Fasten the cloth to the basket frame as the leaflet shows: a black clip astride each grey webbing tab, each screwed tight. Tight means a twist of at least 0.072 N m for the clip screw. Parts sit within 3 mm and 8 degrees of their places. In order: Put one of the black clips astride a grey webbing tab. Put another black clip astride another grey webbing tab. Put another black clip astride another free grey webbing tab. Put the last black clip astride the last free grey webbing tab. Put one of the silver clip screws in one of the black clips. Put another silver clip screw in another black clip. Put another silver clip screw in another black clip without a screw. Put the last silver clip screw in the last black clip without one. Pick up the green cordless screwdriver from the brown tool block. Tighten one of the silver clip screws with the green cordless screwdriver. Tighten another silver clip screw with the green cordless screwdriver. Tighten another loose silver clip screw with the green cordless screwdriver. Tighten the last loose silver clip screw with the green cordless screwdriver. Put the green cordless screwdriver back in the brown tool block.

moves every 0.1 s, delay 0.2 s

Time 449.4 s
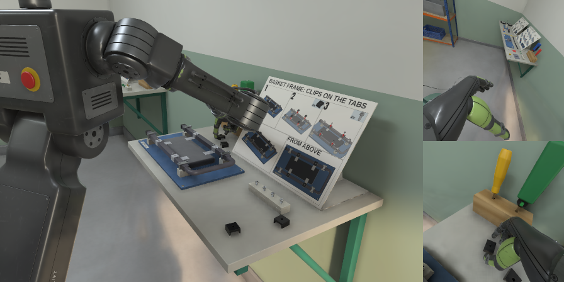C522 R510611545478594527576499565024t515520624i516574625m506543575r490540566l478539559e523557442 L324524545567565536564474427096t515512623i521394624m504394625r487393622l472396602e284543462

R500502499
R501501498
R501501498
R501501499
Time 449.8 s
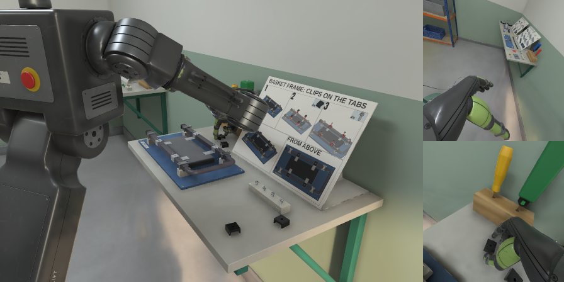C522 R510612545478594527576499565024t515520624i516574625m506543575r490540566l478539559e522558442 L324524545567565536564474427096t515512623i521394624m504394625r487393622l472396602e284543462

R500502499
R500499499
hold
hold
hold
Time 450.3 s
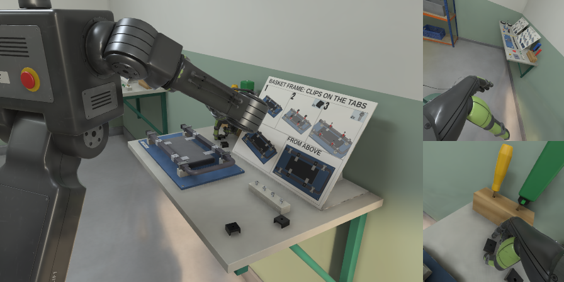C522 R510613545478594527576499565024t515520624i516574625m506543575r490540566l478539559e522558442 L324524545567565536564474427096t515512623i521394624m504394625r487393622l472396602e284543462

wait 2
R500498498t500505500i500496500
R499498498499500500500
R500498498t500505500i500496500
Rt500504500i500496500
Rt499504500i499496500
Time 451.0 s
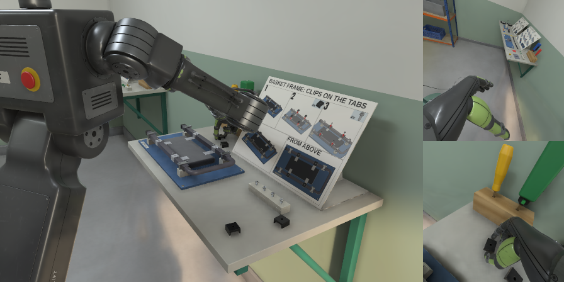C522 R509613545478594526576500565018t515524624i516571625m506543575r490540566l478539559e522558442 L324524545567565536564474427096t515512623i521394624m504394625r487393622l472396602e284543462

Rt499504500i499496500
Rt500504500i500496500
Rt501502499m500500499
R500497499t501507498i501492498m500500498r500500498l501500499
R499488497t501513496i501487496m500500497r500500497l501500497
